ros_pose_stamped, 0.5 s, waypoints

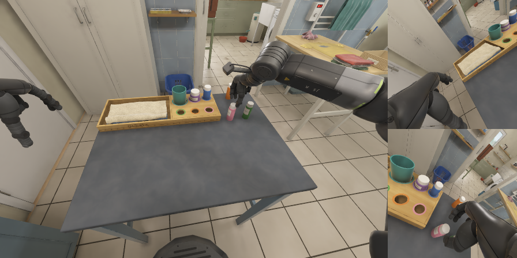R 609 -263 107, 0 0 -100, 100 -10 0, 41, tips 15 19 124, 24 75 125, 7 75 125, -10 41 66, -21 39 59. L 457 299 202, 0 0 -100, -100 0 0, 96, tips 15 12 123, 23 -105 124, 6 -106 126, -10 -40 66, -21 -39 60. Base. Head -9 37. Camera 169 -13 448, 66 -12 -74, -15 -99 3
right_pose: {position: {x: 0.6095, y: -0.2634, z: 0.1067}, orientation: {x: -0.741, y: -0.672, z: 0.001, w: 0.000}}
right_gripper: {position: 0.0415}
right_thumb: {thumb_x: 0.0148, thumb_y: 0.0188, thumb_z: 0.1244}
right_index: {index_x: 0.0236, index_y: 0.0752, index_z: 0.1253}
right_middle: {middle_x: 0.0066, middle_y: 0.0754, middle_z: 0.1253}
right_ring: {ring_x: -0.0096, ring_y: 0.0405, ring_z: 0.0659}
right_little: {little_x: -0.0210, little_y: 0.0390, little_z: 0.0591}
left_pose: {position: {x: 0.4565, y: 0.2992, z: 0.2021}, orientation: {x: -0.708, y: 0.706, z: -0.001, w: 0.002}}
left_gripper: {position: 0.0960}
left_thumb: {thumb_x: 0.0147, thumb_y: 0.0119, thumb_z: 0.1230}
left_index: {index_x: 0.0235, index_y: -0.1053, index_z: 0.1240}
left_middle: {middle_x: 0.0064, middle_y: -0.1064, middle_z: 0.1256}
left_ring: {ring_x: -0.0099, ring_y: -0.0401, ring_z: 0.0665}
left_little: {little_x: -0.0210, little_y: -0.0389, little_z: 0.0598}
base: {forward: 0.0000, left: 0.0000, turn_left: 0.000}
head: {pan: -0.156, tilt: 0.654}

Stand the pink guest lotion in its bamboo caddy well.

right_pose: {position: {x: 0.6077, y: -0.2613, z: 0.0799}, orientation: {x: -0.741, y: -0.672, z: 0.001, w: 0.000}}
right_gripper: {position: 0.0417}
right_thumb: {thumb_x: 0.0149, thumb_y: 0.0188, thumb_z: 0.1244}
right_index: {index_x: 0.0236, index_y: 0.0756, index_z: 0.1253}
right_ring: {ring_x: -0.0096, ring_y: 0.0404, ring_z: 0.0657}
right_little: {little_x: -0.0216, little_y: 0.0390, little_z: 0.0592}
left_pose: {position: {x: 0.4564, y: 0.2991, z: 0.2021}, orientation: {x: -0.708, y: 0.706, z: -0.001, w: 0.002}}
left_thumb: {thumb_x: 0.0147, thumb_y: 0.0122, thumb_z: 0.1234}
left_index: {index_x: 0.0234, index_y: -0.1059, index_z: 0.1250}
left_middle: {middle_x: 0.0064, middle_y: -0.1067, middle_z: 0.1255}
left_ring: {ring_x: -0.0099, ring_y: -0.0402, ring_z: 0.0664}
left_little: {little_x: -0.0208, little_y: -0.0388, little_z: 0.0598}
